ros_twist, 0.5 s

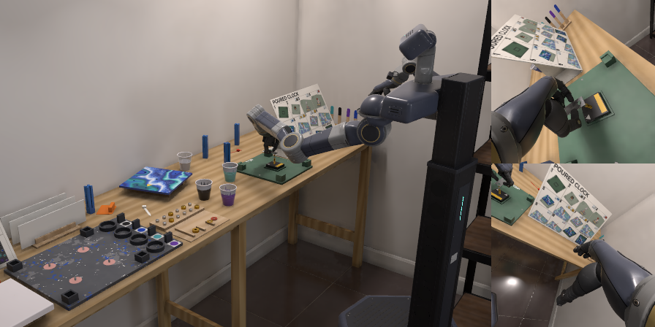R 372 -278 262, 0 0 -100, 100 0 0, 96, tips 15 -12 123, 21 106 124, 4 106 125, -13 107 122, -28 104 102. L 650 127 75, 7 -1 -100, -22 97 -3, 8, tips 17 -30 107, 18 -63 109, 6 -45 63, -10 -43 55, -22 -42 50. Base. Camera -948 1821 934, 67 -65 -36, -69 -72 0

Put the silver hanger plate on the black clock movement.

right_twist: {linear: {x: 0.001, y: -0.001, z: 0.000}, angular: {x: 0.00, y: 0.00, z: 0.00}}
right_gripper: {position: 0.096}
right_thumb: {thumb_x: 0.000, thumb_y: 0.000, thumb_z: 0.000}
right_index: {index_x: 0.000, index_y: 0.000, index_z: 0.000}
right_middle: {middle_x: 0.000, middle_y: 0.000, middle_z: 0.000}
right_ring: {ring_x: 0.000, ring_y: 0.000, ring_z: 0.000}
right_little: {little_x: 0.000, little_y: 0.000, little_z: 0.000}
left_twist: {linear: {x: 0.001, y: 0.000, z: -0.024}, angular: {x: 0.00, y: 0.00, z: 0.00}}
left_gripper: {position: 0.000}
left_thumb: {thumb_x: 0.000, thumb_y: 0.000, thumb_z: 0.000}
left_index: {index_x: 0.000, index_y: 0.000, index_z: 0.000}
left_middle: {middle_x: 0.000, middle_y: 0.000, middle_z: 0.000}
left_ring: {ring_x: 0.000, ring_y: 0.000, ring_z: 0.000}
left_little: {little_x: 0.000, little_y: 0.000, little_z: 0.000}
cmd_vel: {linear: {x: 0.000, y: 0.000}, angular: {z: 0.000}}
